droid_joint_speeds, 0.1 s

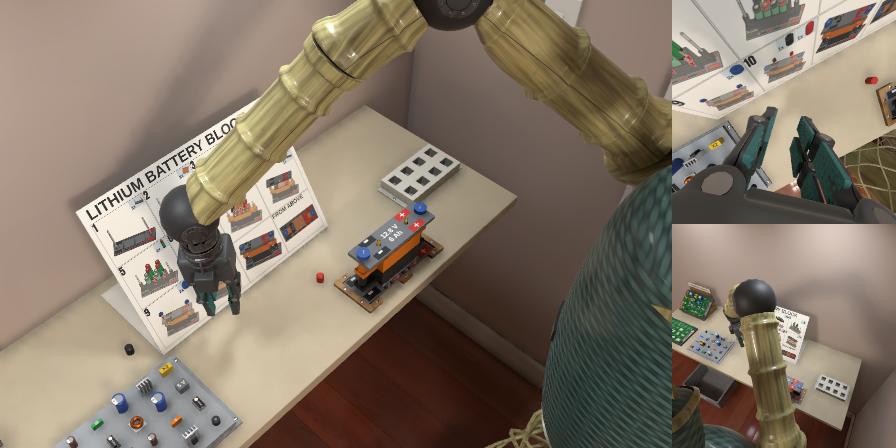R joints 135 -14 26 92 -18 -48 104, 722 105 963, -3 -11 -99, -89 -44 8, 29. Torso joints 643. Camera 238 683 1964, 28 -60 -75, -91 -42 0

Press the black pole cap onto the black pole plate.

[-0.45, -0.07, 0.28, -0.71, -0.40, -0.48, -0.49, 0.74, 0.008]
